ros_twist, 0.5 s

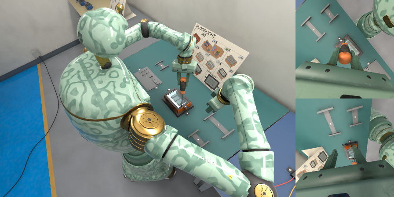R 385 -236 233, 0 28 -96, -100 0 0, 48. L 373 -38 230, -22 -21 -95, -59 81 -4, 33. Base. Camera 36 -443 855, 17 57 -81, 84 -51 -18

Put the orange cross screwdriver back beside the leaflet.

right_twist: {linear: {x: 0.030, y: 0.243, z: 0.008}, angular: {x: 0.55, y: 0.00, z: 0.00}}
right_gripper: {position: 0.048}
left_twist: {linear: {x: 0.052, y: 0.086, z: -0.005}, angular: {x: -0.61, y: 0.39, z: 1.34}}
left_gripper: {position: 0.023}
cmd_vel: {linear: {x: 0.000, y: 0.000}, angular: {z: 0.000}}
